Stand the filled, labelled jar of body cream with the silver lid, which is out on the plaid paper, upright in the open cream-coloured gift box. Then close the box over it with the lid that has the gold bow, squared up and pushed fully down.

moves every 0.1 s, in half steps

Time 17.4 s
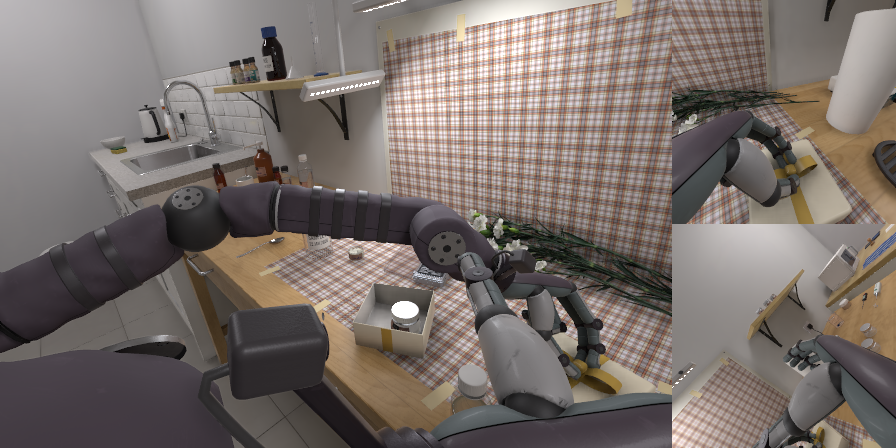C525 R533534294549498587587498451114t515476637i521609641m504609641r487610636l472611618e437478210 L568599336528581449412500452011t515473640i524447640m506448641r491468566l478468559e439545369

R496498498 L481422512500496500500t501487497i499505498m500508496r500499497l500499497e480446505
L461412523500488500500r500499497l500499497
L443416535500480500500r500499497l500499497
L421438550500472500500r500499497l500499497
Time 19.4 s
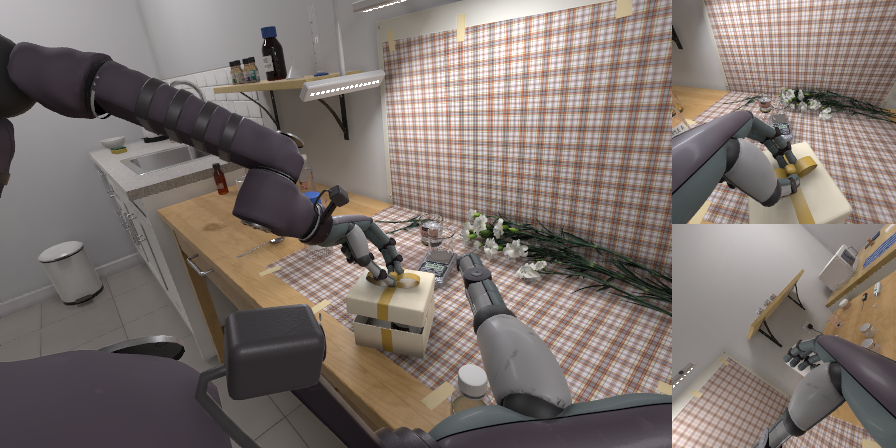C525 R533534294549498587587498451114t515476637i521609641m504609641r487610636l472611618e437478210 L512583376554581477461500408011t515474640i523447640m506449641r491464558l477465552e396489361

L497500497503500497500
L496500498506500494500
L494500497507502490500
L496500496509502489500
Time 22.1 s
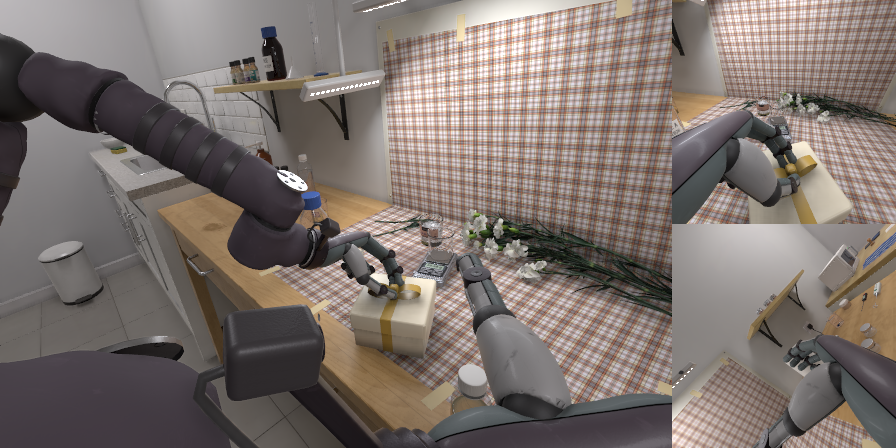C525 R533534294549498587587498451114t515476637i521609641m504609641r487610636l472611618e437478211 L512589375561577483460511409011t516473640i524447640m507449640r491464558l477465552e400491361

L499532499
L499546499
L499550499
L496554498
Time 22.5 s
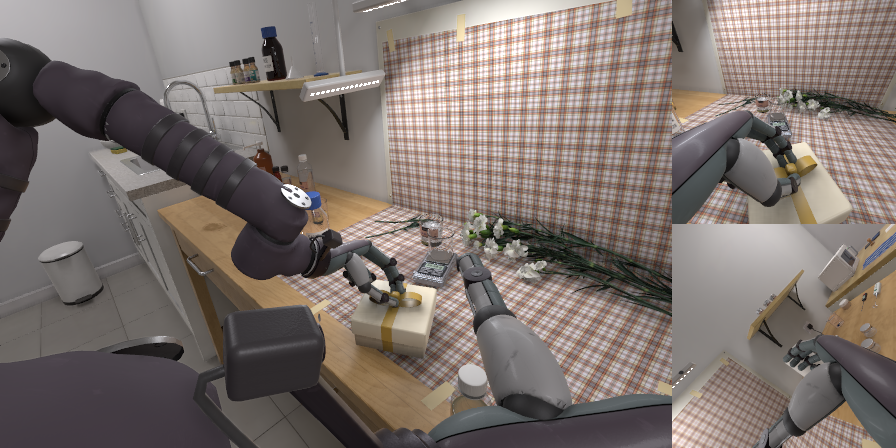C525 R533534294549498587587498451114t515476637i521609641m504609641r487610636l472611618e437478211 L512594375561577483460511409010t516473640i524447640m507449639r491464558l477465552e403493363

L496552498t500481495i498508498m498509497
L496552498
hold
hold
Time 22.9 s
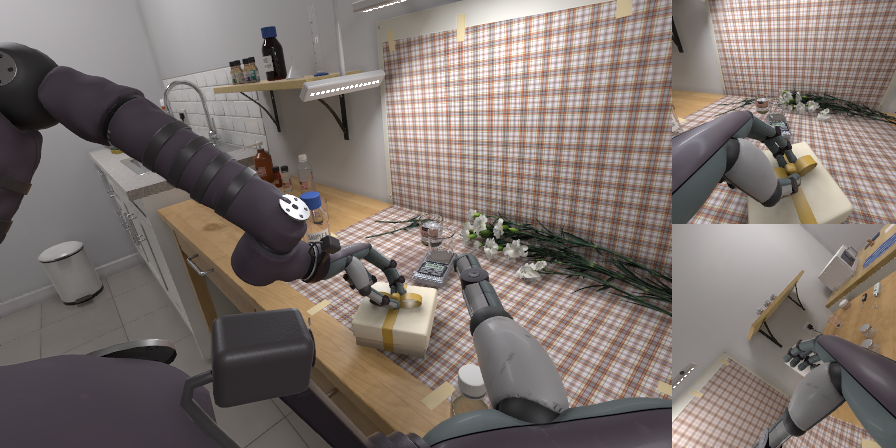C525 R532533294549498587587498451114t515476637i521609641m504609641r487610636l472611618e437478211 L512595375563576484460514409011t517474639i524446640m507449638r491464558l477465552e403494364

hold
L496532498
L496514498t500485496i498506497m499506498
L496504498t500495499i499502499m500503499
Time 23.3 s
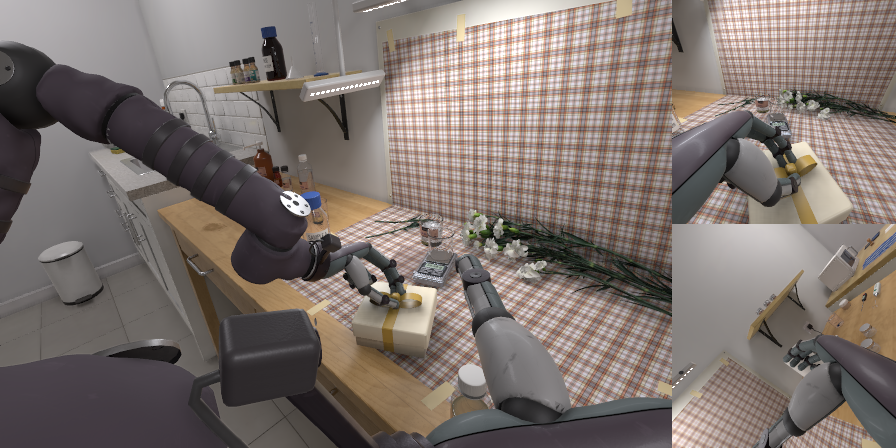C525 R532534294549498587587498451114t515476637i521609641m504609641r487610636l472611618e437478211 L512595375562577483460512409011t517473639i524446640m507449639r491464558l477465552e403494363

L496496498t500501500i500499500m500500499
L496496498t500503500i501497501m500498500
L497496497t500503500i500497500m500498499
L497496497
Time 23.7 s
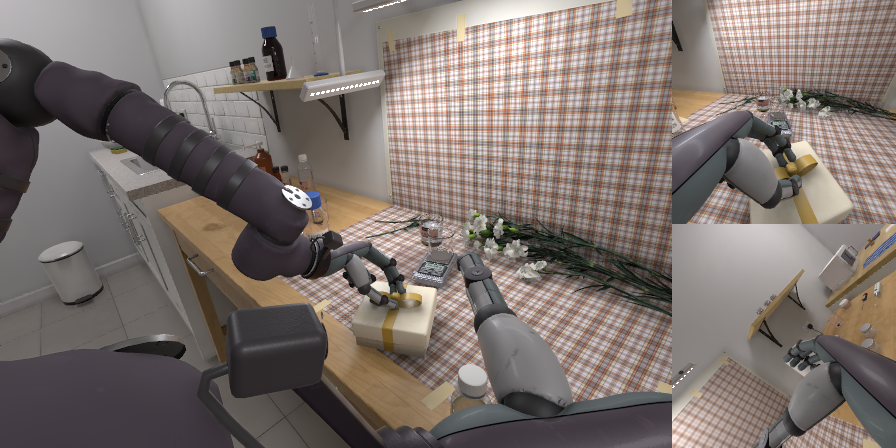C525 R533534294549498587587498451114t515476637i521609641m504609641r487610636l472611618e437478210 L512594375561577483460511409017t517477640i524443640m507446639r491464558l477465552e402493362

Lt500499500
Lt500499500
Lt500502500i500495500m500494500r500501502l500501502
L497496500t499503500m500493501r500502506l501502505
L497494500t498505500i500494501m499492502r500504508l501503507
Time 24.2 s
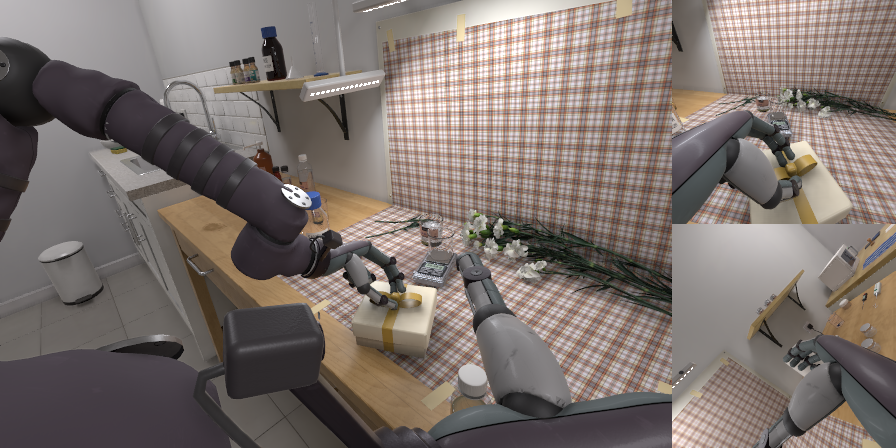C525 R533534294549498587587498451114t515476637i521609641m504609641r487610636l472611618e437478210 L512594375561578483460511409023t517478640i524439640m507441639r491465560l477466554e402492362

L499492499i500496501m499494502r500503508l501502507
L499488499t499505500i500495500m499494501r500501506
L497478500i500496500m500495500l500500503
L491466503t500504500i500496500m500495500r500500502
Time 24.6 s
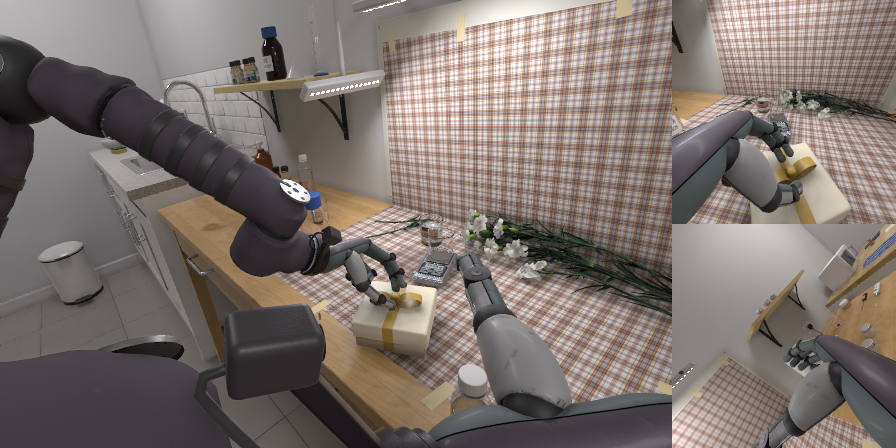C525 R533534294549498587587498451114t515476637i521609641m504609641r487610636l472611618e437478210 L512592375561578483460511409036t515483640i524433640m506433641r491468569l478468562e401491361

L486452505t500504500i500496500m500496500
L479440507t500505500i500495500m500495500
L466426513t500505500i500496500m500496500
L451418519t500505500i500496500m500496500
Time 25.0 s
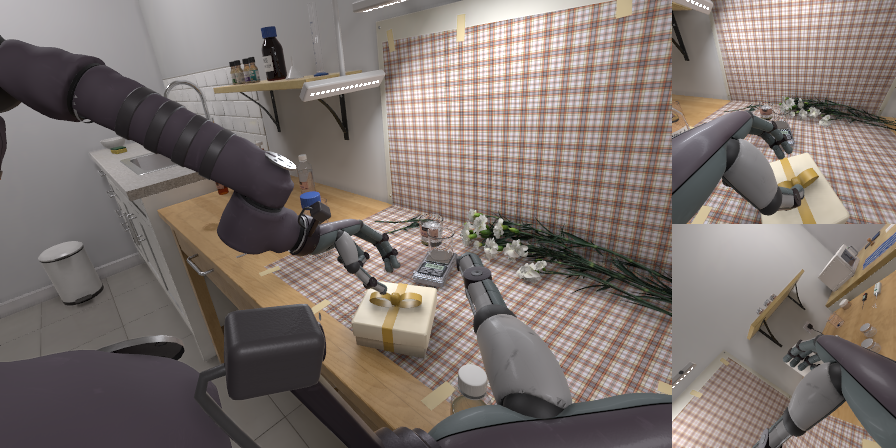C525 R533534294549498587587498451114t515476637i521609641m504609641r487610636l472611618e437478210 L508582377561578483460511409047t515489640i524427641m506427641r491468570l478468562e393486358

L441420523t500504500i500496500m500496500
L440430524t500505500i500495500m500495500
L449448521t500504500i500496500
L463462516
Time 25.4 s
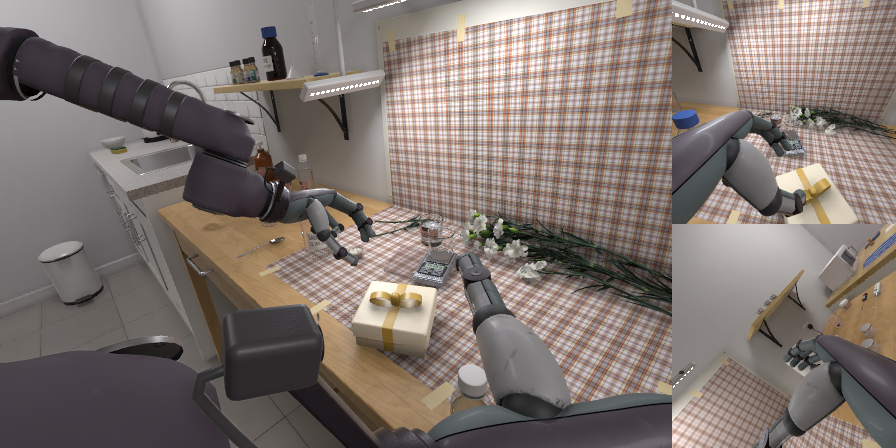C525 R532534294549498587587498451114t515476637i521609641m504609641r487610636l472611618e437478210 L498569381561577483461511409058t515495640i524422641m506421641r491468570l478468562e379481354

L479480509
L490490504
hold
hold
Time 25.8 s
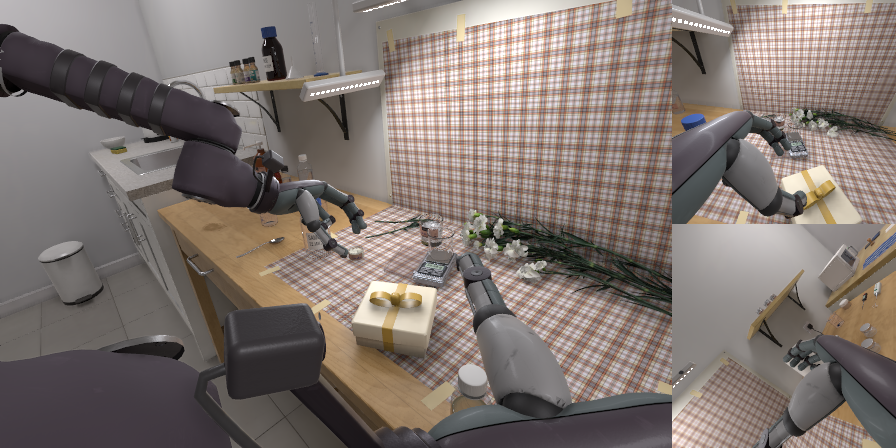C525 R533534294549498587587498451114t515476637i521609641m504609641r487610636l472611618e437478210 L496567382561578483460511409060t515495640i524421641m506421641r491468570l478468562e375481353

hold
hold
hold
hold
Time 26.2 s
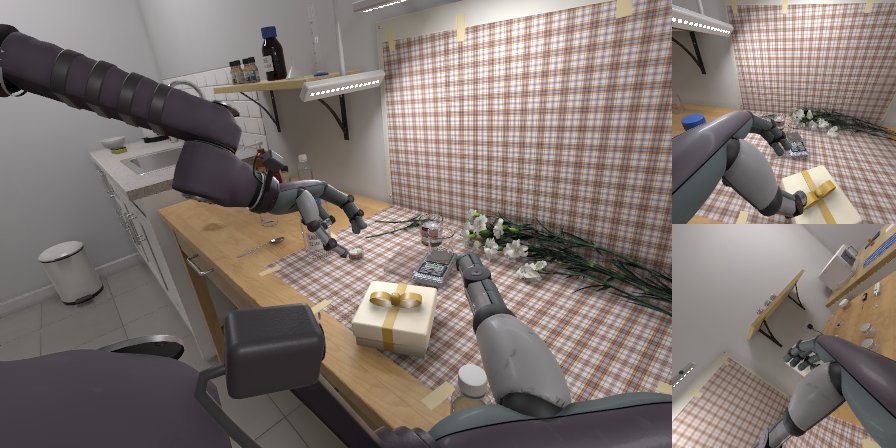C525 R533534294549498587587498451114t515476637i521609641m504609641r487610636l472611618e437478210 L496567382561578483460511409060t515495640i524421641m506421641r491468570l478468562e375481353

hold
hold
hold
hold
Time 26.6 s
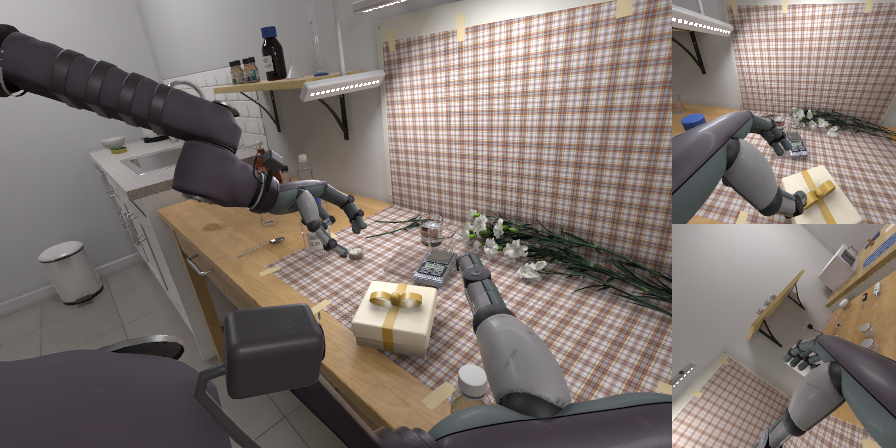C525 R533534294549498587587498451114t515476637i521609641m504609641r487610636l472611618e437478210 L496567382561578483460511409060t515495640i524421641m506421641r491468570l478468562e375481353

done
